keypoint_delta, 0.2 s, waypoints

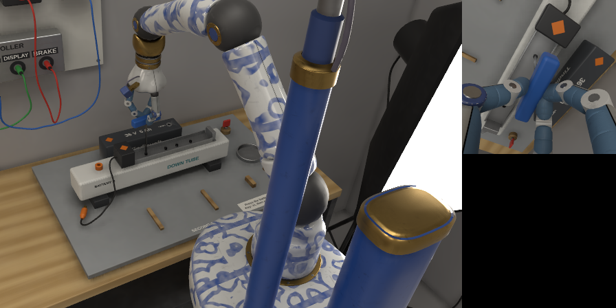R -130 754 1100, -2 100 -1, -57 0 82, 9, tips 0 -18 145, 6 8 142, -3 8 141. Base. Camera 1797, 7 61 79, 99 -11 0

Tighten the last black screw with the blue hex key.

R502501499492501471509500533t500536474i468477463m529476466 B500500500
